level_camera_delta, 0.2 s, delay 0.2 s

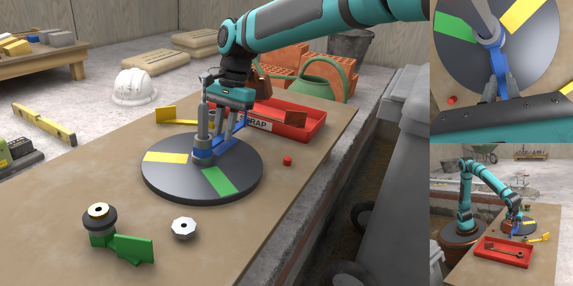R 33 368 676, -13 97 -19, -83 0 56, 20. Base. Camera 618, 2 50 86, 100 -3 0

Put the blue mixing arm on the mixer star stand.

R500500500500500500522 B500500500
